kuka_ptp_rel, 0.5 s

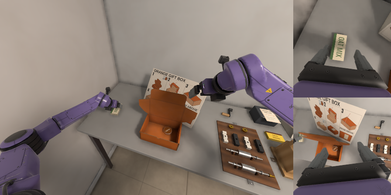R joints 93 43 113 109 37 111 12, 556 -128 365, 56 13 -82, 22 -97 0, 94. L joints 57 59 115 85 38 62 18, 658 381 76, 58 3 -81, 6 -100 0, 81. Torso joints 780. Base. Camera 132 20 683, 73 17 -66, 23 -97 0

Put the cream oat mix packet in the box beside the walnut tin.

R: PTP_REL {A1 0.01, A2 -0.12, A3 -0.05, A4 -0.14, A5 -0.03, A6 -0.01, A7 -0.02}
L: PTP_REL {A1 0.22, A2 -0.43, A3 -0.21, A4 -1.45, A5 0.84, A6 -0.71, A7 -0.83}
L: GRIP(80.4)
